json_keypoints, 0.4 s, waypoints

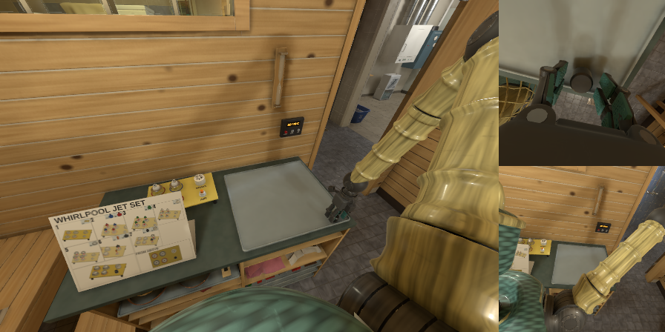R 410 -599 44, 0 1 -100, -9 -100 -1, 58. Base. Head -22 40. Camera 129 -33 753, 71 -28 -64, -37 -93 0
{"arm": {"points": [409.8, -600.7, 163.9, 413.6, -560.8, 44.3, 406.4, -638.2, 43.5]}, "base": [0.0, 0.0, 0.000], "head": [-0.379, 0.698]}

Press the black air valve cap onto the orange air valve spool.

{"arm": {"points": [410.0, -600.3, 162.9, 412.1, -580.4, 43.1, 408.6, -617.9, 42.7]}, "base": [0.0, 0.1, 0.000], "head": [-0.376, 0.698]}
